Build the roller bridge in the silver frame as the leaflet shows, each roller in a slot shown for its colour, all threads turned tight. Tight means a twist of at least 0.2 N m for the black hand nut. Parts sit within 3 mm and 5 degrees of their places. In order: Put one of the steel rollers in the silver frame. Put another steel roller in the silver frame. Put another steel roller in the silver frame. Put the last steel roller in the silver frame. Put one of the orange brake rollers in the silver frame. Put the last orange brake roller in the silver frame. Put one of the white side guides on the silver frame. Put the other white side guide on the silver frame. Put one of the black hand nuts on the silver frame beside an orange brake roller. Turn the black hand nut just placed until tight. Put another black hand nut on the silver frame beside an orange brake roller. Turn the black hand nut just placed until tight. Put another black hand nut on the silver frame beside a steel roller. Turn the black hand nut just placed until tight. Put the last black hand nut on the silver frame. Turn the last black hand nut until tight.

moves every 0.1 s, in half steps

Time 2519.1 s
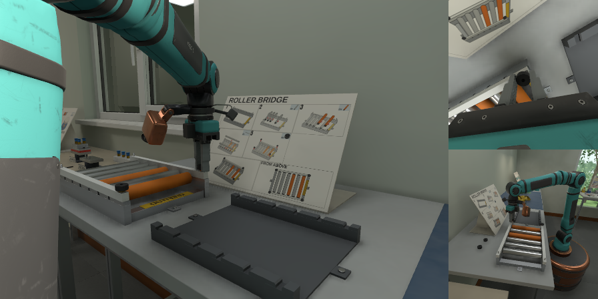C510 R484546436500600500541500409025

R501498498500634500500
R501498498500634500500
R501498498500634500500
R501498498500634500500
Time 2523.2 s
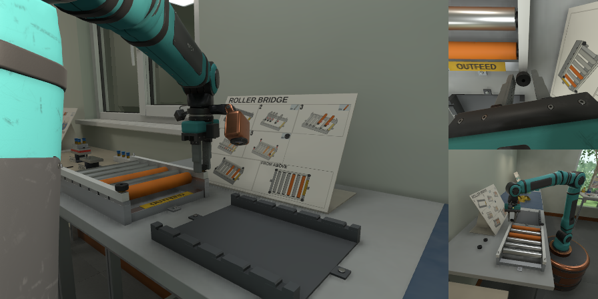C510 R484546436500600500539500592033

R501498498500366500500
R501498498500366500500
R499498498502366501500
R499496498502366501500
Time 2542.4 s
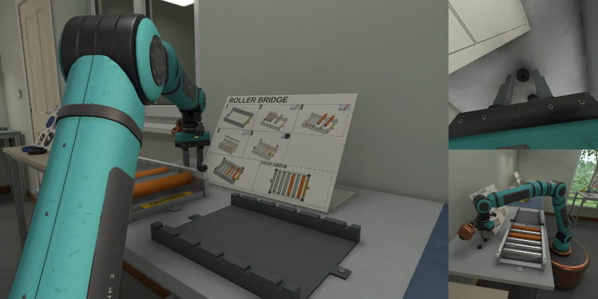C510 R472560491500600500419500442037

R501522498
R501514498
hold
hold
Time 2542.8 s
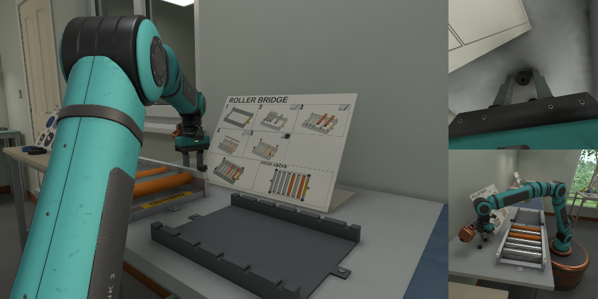C510 R472563491500600500419500442037

hold
R501498496500500500462
hold
hold
R501496498
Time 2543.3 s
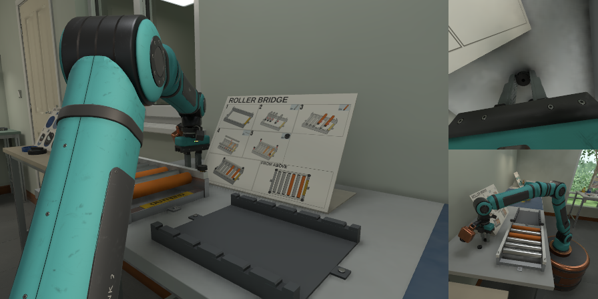C510 R472563491500600500419500442025

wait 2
R499478498502502501500
R494458498504502501500
R484436500510506501500
R469426500516510502500
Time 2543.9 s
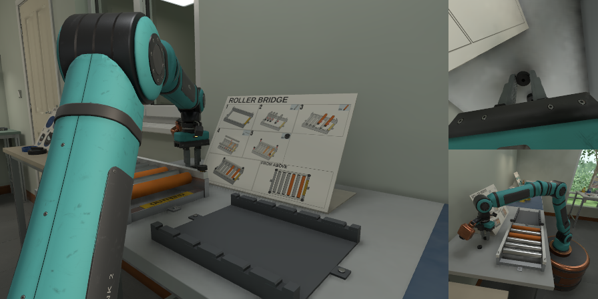C510 R471558491500600502418501443025

R450416501524516502500
R435410501530520504500
R423406502532524505500
R414408503530526504500
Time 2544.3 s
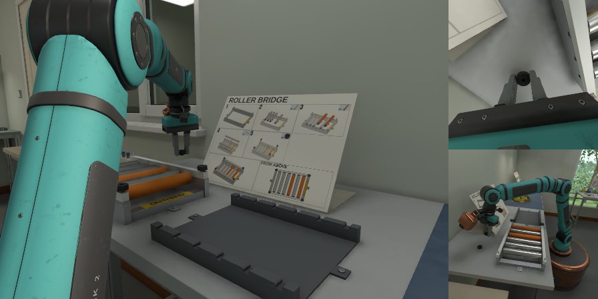C510 R461544492499598517412507453025

R399422504517528505500
R392438501505528504500
R384462501488528505500
R386480500476528504500
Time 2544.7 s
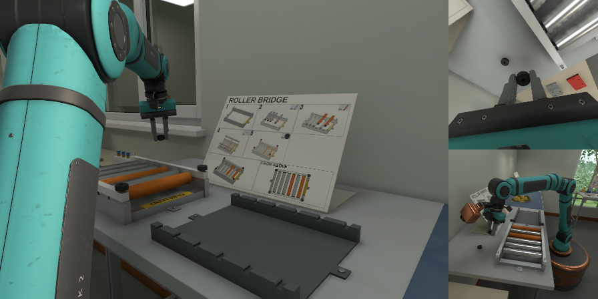C510 R443532492501597523405508469025

R395494498470524504500
R407502497468520504500
R427516495474516503500
R445530495481512503500
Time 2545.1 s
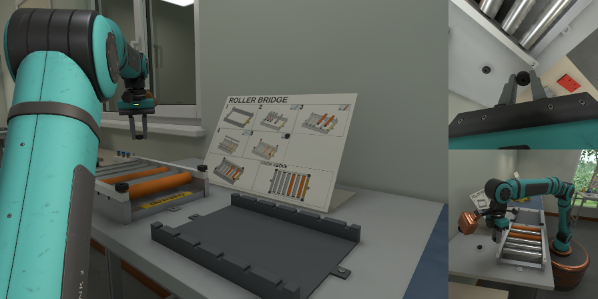C510 R426533493501600506402502481025

R468538495487508501500
R484534498
R494524498
hold
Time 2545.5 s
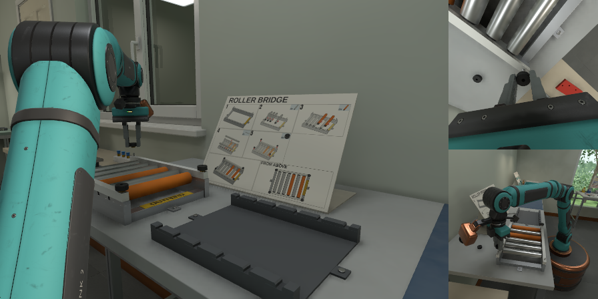C510 R422539492501600500401501485025

hold
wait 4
R503496497
hold
hold
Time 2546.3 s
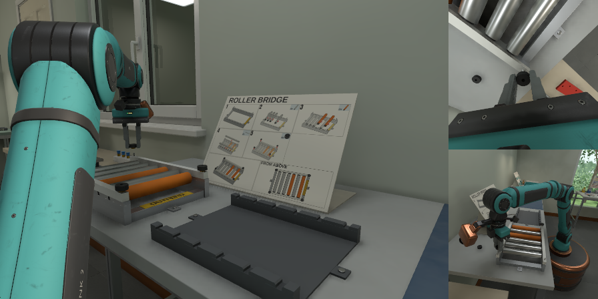C510 R422540492501600500401501485025

hold
hold
R501500498
R501504498
R501508498
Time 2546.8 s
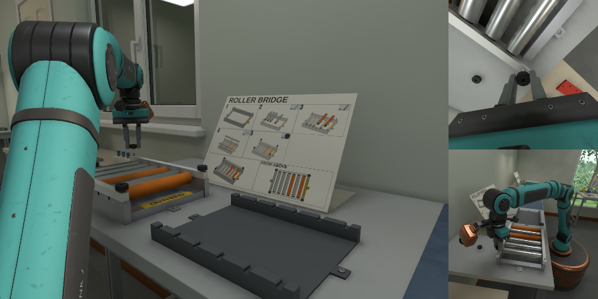C510 R422540492501600500401501485025

R501508498
R501508498
R501508496
R501508496
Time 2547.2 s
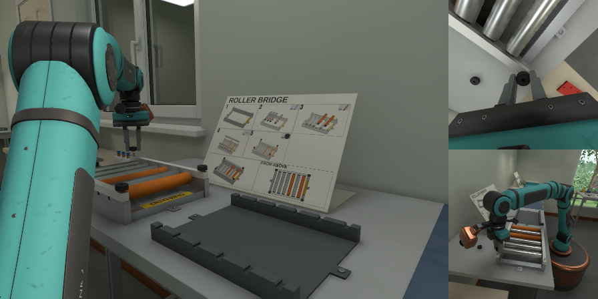C510 R422543492501600500401501485025

R501508496
R501508498
R501508498
R501508498
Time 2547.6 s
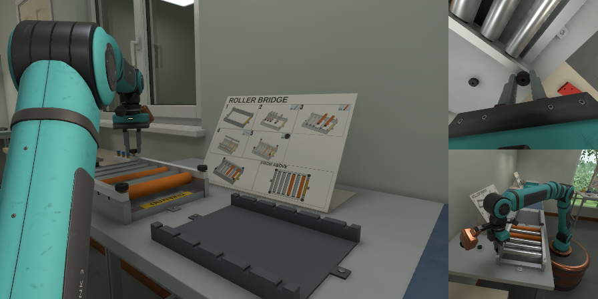C510 R422544492501600500401501485025

R501508498
R502506499
hold
R501502498
hold
hold
R501496498
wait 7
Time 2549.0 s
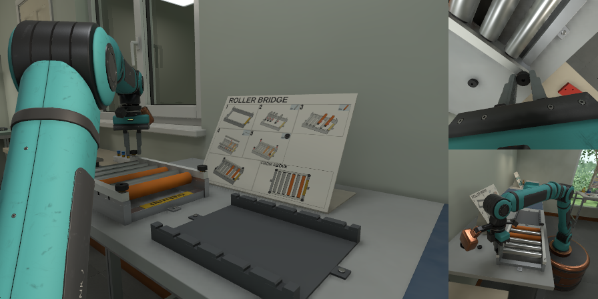C510 R422545492501600500401501485025

R501496498500500500510
R501496498500500500508
hold
hold
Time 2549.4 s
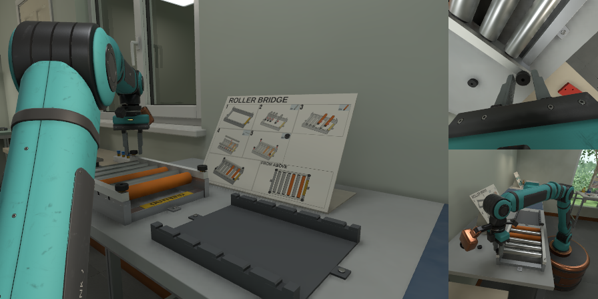C510 R422545493501600500401501485033

R501496496500494500500
R501496496500468500500
R501496496500446500500
R501498498502452501500
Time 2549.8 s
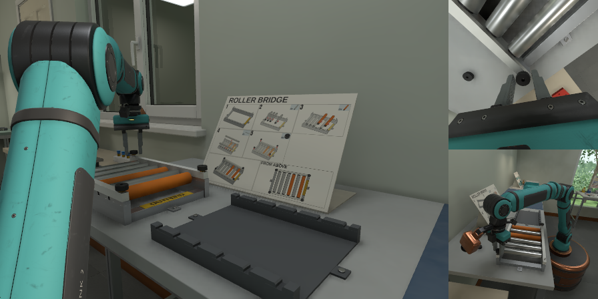C510 R422545492501600500406501466033

R501498498501474502467
hold
hold
R501496496500500500500
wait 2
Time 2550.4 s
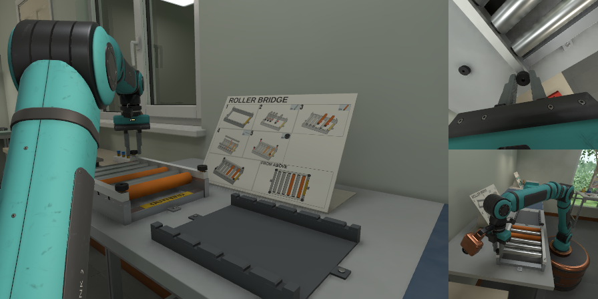C510 R422545493500600501409500459024

R501496496500508500500
R501496496500544500500
R501496496500586500500
R501496496500618500500
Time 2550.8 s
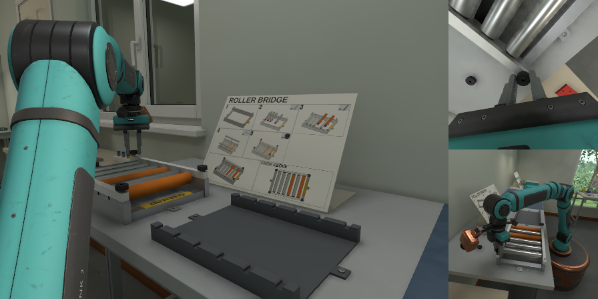C510 R422545493500600500401500489024

R501496496500628500500
R501496496500632500500
R501496498499632502500
R501496498499632502500
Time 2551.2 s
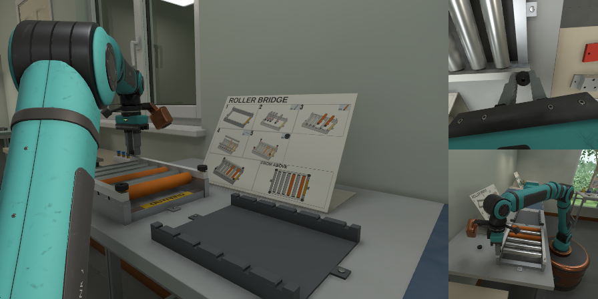C510 R422545493500600500422500562024

R501496498500632500500
R501496498500630500500
R501496498500630500500
R501496498500630500500
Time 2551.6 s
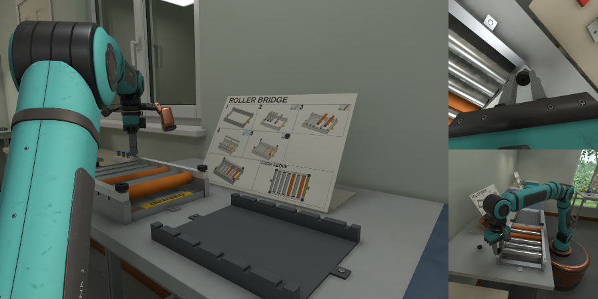C510 R422545493500600500488500599024

R501496498500632500500
R501496498502632501500
R501496498502630501500
R501496498500630500500
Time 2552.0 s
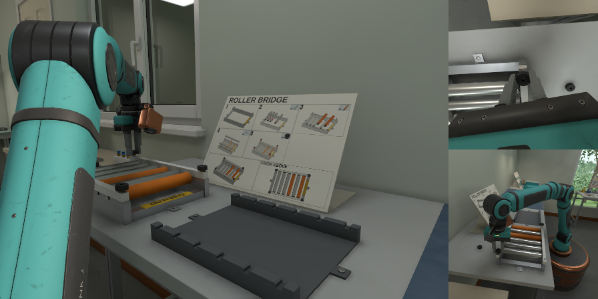C510 R422545493500600500562500578024

R501496498500624500500
R501496498500588500500
hold
hold
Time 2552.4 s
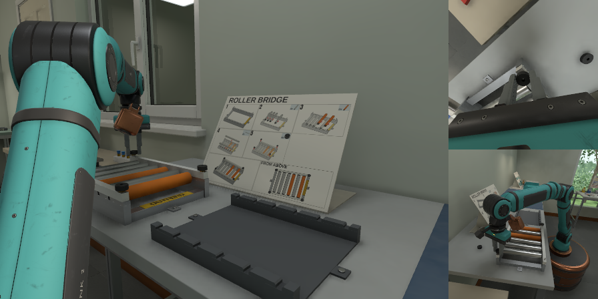C510 R422545493500600500591500541024

hold
hold
R501496498502500501510
R501496498502500501509
hold
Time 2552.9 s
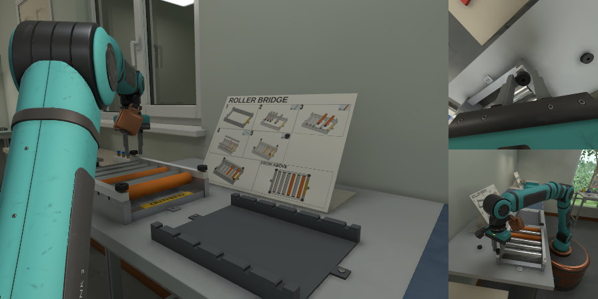C510 R422545493500600500592500540033

hold
R501498496500492500500
R501498496500456500500
R501496496500412500500
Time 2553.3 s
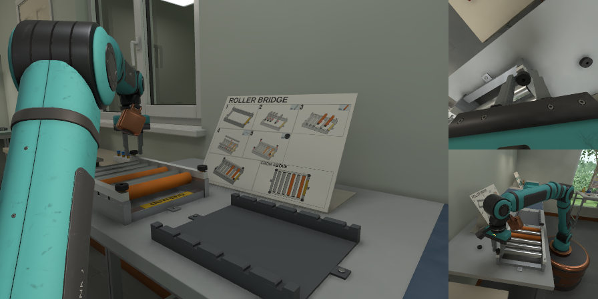C510 R422546492500600500585500552033

R501496498501380498500
R501496498501368498500
R501498498501366498500
R501496496500366500500
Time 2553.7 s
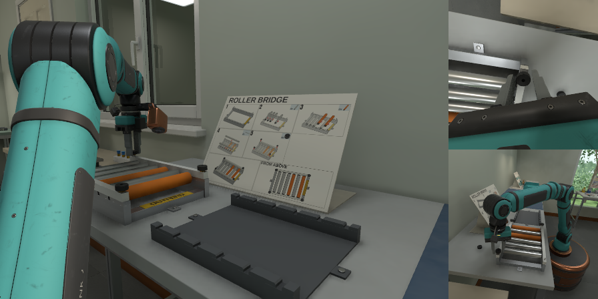C510 R422545493500600500524500597033

R501496496500366500500
R501496496500366500500
R501496498502366501500
R501498498502366501500
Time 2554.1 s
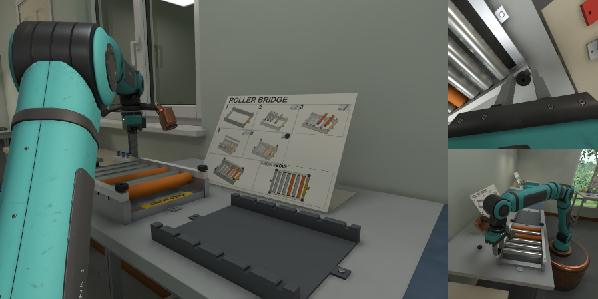C510 R422545493500600500447500585033

R501496498502366501500
R501496496500366500500
R501496498500366500500
R502498499500366500500
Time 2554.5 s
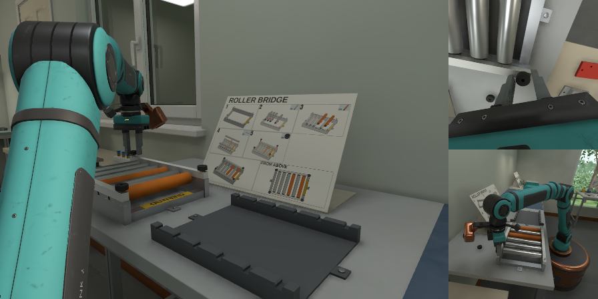C510 R422545492500600500402500520033

R502498499502366501500
R503496497502366501500
R501496496502366501500
R501496496500368500500
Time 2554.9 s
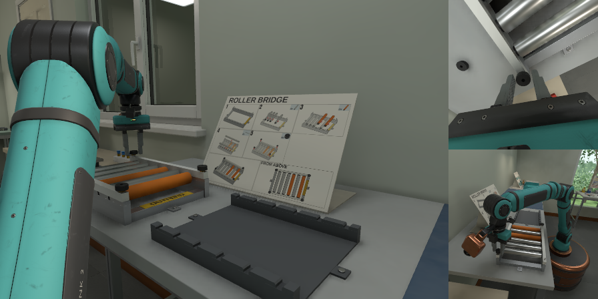C510 R422545492500600501418501443033

R501496498500368500500
R501496498500366500500
R501496498500366500500
R501496498500366500500
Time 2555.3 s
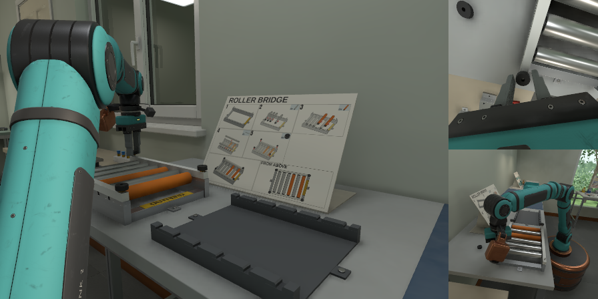C510 R422545492500600501484501401033

R501496498498366499500
R501496498498366499500
R501498498498366499500
R501498496500366500500
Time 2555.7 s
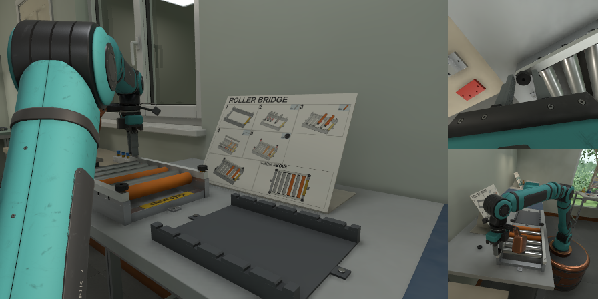C510 R422545493500600500560500420033

R503498497500366500500
R503496497500366500500
R501496498498386499500
R501496498498428499500
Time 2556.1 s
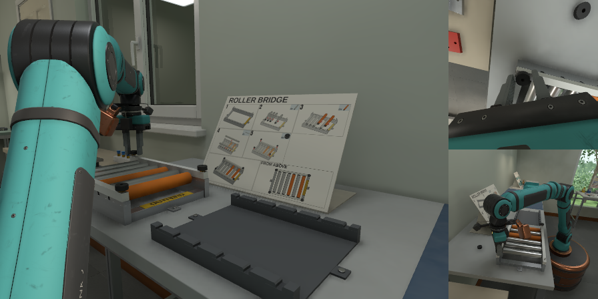C510 R422545492500600500598500482033

R501496498500470500467
hold
hold
hold
hold
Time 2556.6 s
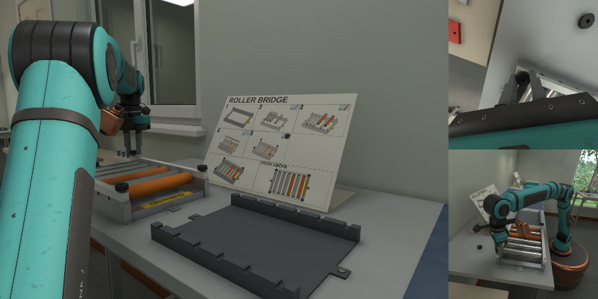C510 R422545493500600500599500489024

hold
R501496496500544500500
R501496496500590500500
R501496496500624500500
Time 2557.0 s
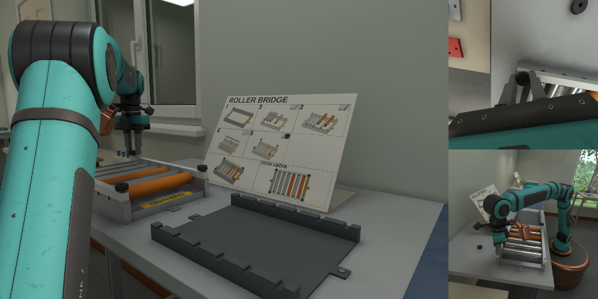C510 R422545493500600500591500459024

R501496496500634500500
R501496496500634500500
R501498496500636500500
R501498498500634500500
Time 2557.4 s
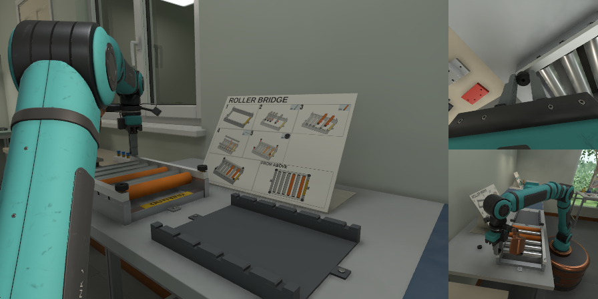C510 R422545493500600500534500406024

R501498498500634500500
R501498498500634500500
R501498498502634501500
R501498498502634501500
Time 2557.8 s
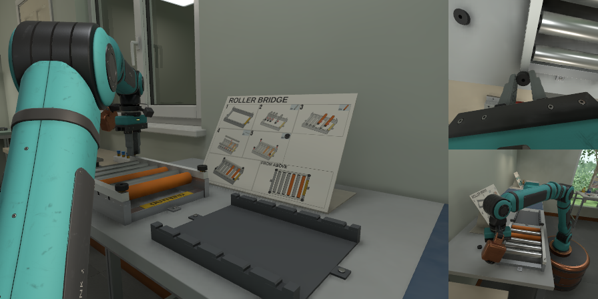C510 R422545493500600500456500410024

R501498498502634501500
R501498498502634501500
R501498498502634501500
R501498498502634501500
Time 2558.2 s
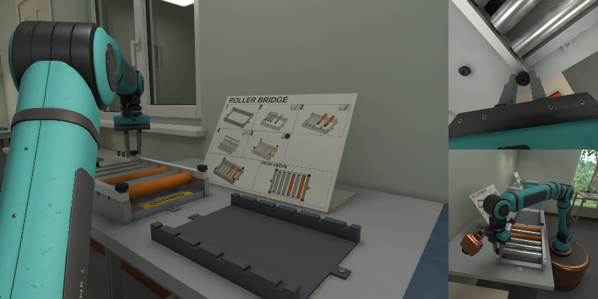C510 R422546492500600500405500470024

R501498498502634501500
R501498498502634501500
R501498498500634500500
R501498498500634500500
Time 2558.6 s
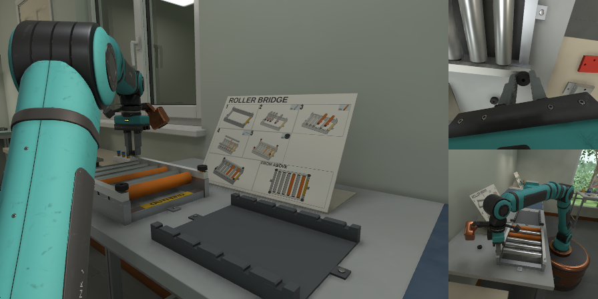C510 R422546492500600500412500548024

R501498498500634500500
R501498498500634500500
R501498498500634500500
R501498498500634500500
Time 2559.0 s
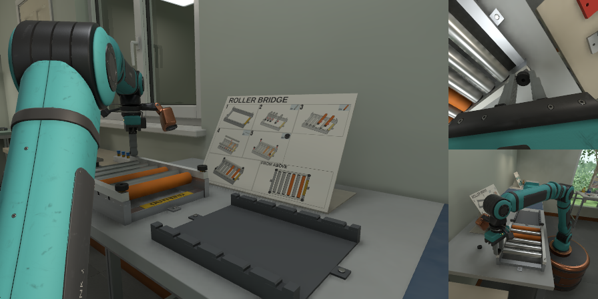C510 R422546493500600500473500596024

R501498498500634500500
R501498498500634500500
R501498498500634500500
R501498498500634500500
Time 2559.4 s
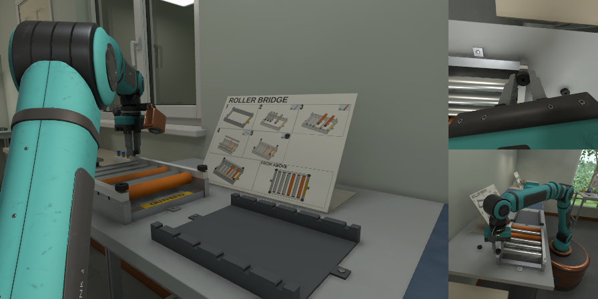C510 R422546493500600500551500586024

R501498496500634500500
R501498496502614501500
R501498496502572501500
hold
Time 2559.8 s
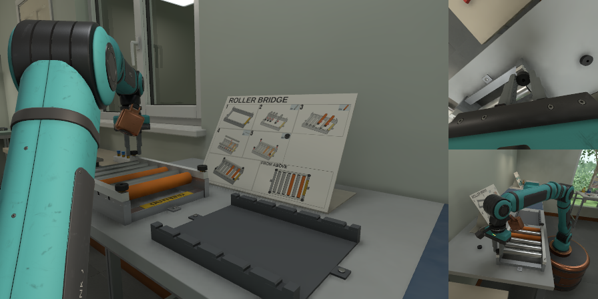C510 R422546493500600500591500541024

R501498496500508500500
hold
hold
hold
R501496498500500500500
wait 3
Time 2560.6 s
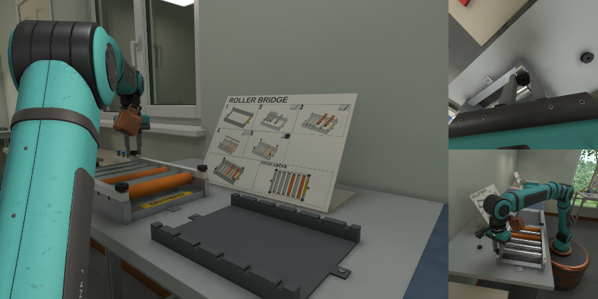C510 R422546493500600500592500539024

R501496496500500500510
R501496496500500500509
hold
hold
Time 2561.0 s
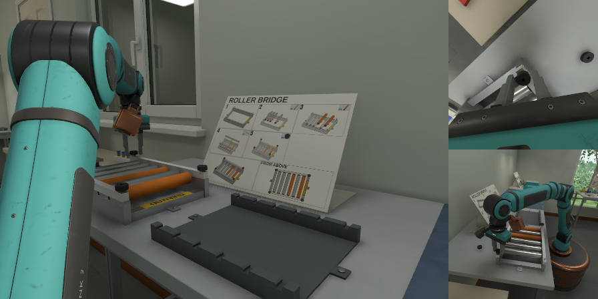C510 R422546492500600500592500539033

R501498498500486500500
R501498498500448500500
R501498498500410500500
R501496498500384500500
